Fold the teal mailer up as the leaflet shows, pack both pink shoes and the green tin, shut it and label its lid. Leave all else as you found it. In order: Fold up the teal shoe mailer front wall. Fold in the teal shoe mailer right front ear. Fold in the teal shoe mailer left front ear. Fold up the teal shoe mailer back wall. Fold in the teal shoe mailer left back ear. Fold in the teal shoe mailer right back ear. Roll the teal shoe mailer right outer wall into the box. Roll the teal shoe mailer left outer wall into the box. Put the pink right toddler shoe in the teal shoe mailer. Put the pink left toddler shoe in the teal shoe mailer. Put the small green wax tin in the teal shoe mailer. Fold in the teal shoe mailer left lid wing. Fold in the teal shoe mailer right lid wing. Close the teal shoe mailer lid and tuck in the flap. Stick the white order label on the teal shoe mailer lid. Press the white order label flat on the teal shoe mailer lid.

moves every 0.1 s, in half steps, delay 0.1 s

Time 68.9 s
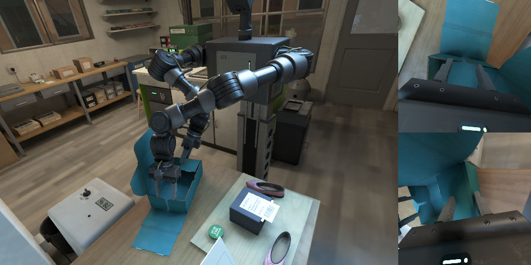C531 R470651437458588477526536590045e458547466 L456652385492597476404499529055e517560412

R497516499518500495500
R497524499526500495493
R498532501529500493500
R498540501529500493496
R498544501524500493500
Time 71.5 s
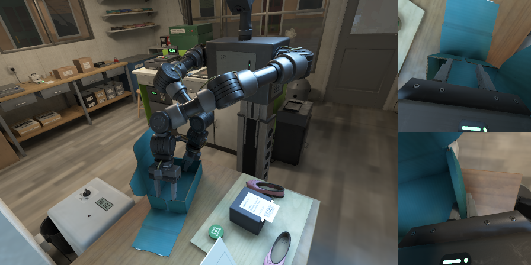C531 R470667441466594509527500596010e461561464 L456652385492597476404499529055e517560412

R498522504
R498520504
hold
R495518503
hold
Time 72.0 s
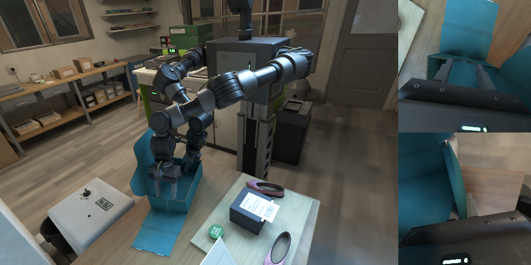C531 R471668440468594508527501596010e460561464 L456652385492597476404499529055e517560412

R495518503503500508506
L503508501
L502498499
L501482497
R495516503 L501470494502500499497
R495510503 L500470486503506501497
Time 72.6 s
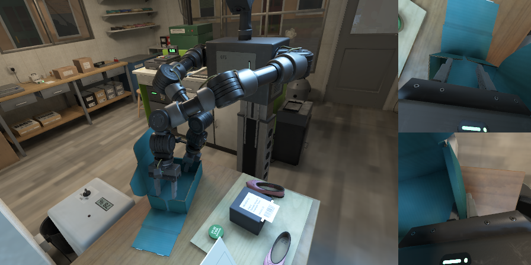C531 R471668440468594509527500596009e460561464 L457648385493597477404500530056e517557411

R494502502498498508500 L502476474502510503497
R488496503489488509500 L516460466498512504497
R479492504481480510500e474496512 L529436464493512507500
R477492505475478509500e455504522 L535424477490512507497e560434442
R481496503473476506500 L538426489488512503500
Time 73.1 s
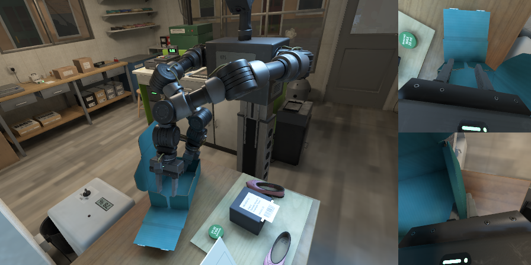C531 R468667441463593496517511598010e457560465 L461637378486596475408497538047e525548402

R477500501472474502500 L540430495487512502497
R474500498476472499500e440508540 L542436499490512499500
R473500496480470499500e427520553 L546446496495512496497
R471500495483468499500e415528568 L550458489501512494500
R467498490489468498500e417520574 L554478481510512493497
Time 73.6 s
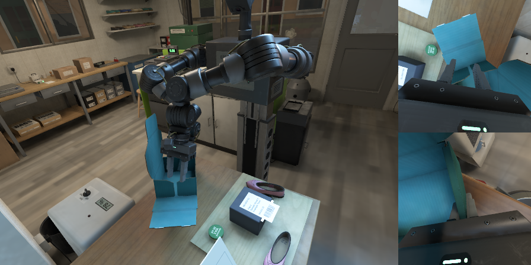C531 R461666440468588465488533594009e438564479 L474619376483594469413501550041e541530391

R467500486494466499500e425518576 L563492473517512496500
R468500480497464499500e434516575 L569504471521512498497
R469498478497462499500e444504568 L575508472521512498500
R470498477499462498500e459494554 L578512477521512498497
R472498475499462498500e466506551 L583514481520512501500
